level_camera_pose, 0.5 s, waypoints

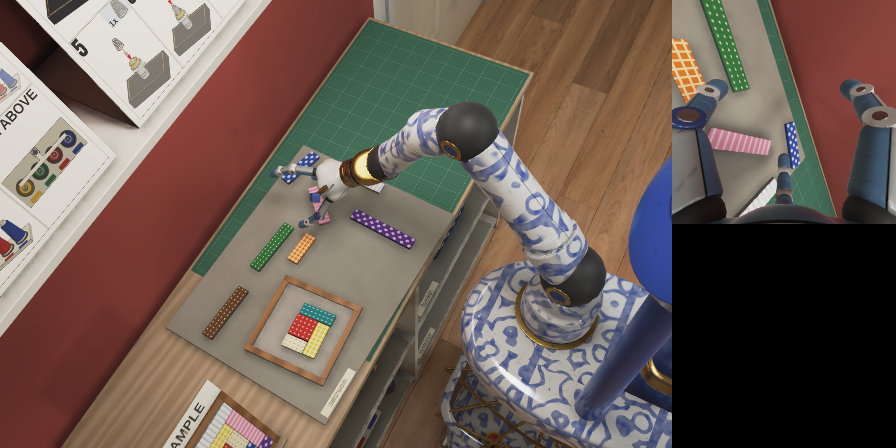R -211 1348 865, -79 59 15, -12 -38 92, 134, tips 0 -75 147, 65 37 147, -65 38 147. Base. Camera 1447, -8 86 50, 100 9 0
R447837466421559515488462592134t500500500i500500500m500500500 B500500500

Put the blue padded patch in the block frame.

R445843498443558558540459582134
